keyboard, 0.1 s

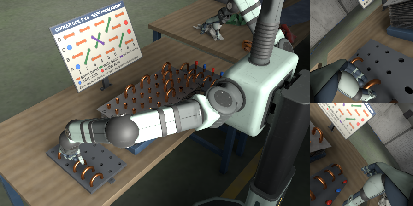R 275 722 1434, -1 100 0, -76 0 65, 81, tips 13 -10 103, 18 89 104, 3 90 105, -11 90 102. L -302 926 810, 23 97 3, 73 -15 -67, 19, tips 12 -3 104, 16 -35 97, 4 -35 94, -8 -27 57. Base. Camera 1838, 0 63 78, 100 0 0

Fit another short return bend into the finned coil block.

L> d1 f2 s1
